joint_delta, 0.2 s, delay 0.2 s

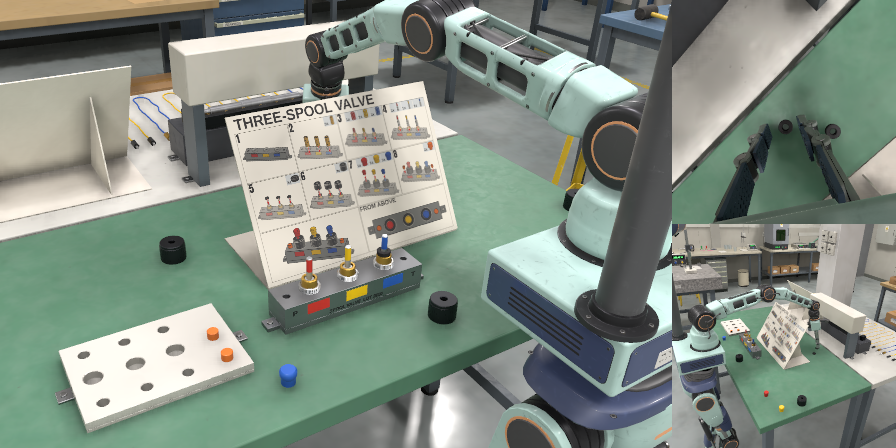R joints -8 74 -12 42 5 54 33, 767 14 45, 19 -10 -98, -51 -86 -1, 42. Torso joints 444. Base. Camera -436 733 695, 73 -46 -50, -52 -85 2

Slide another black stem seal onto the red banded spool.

R501513501495500492501500 B500500500
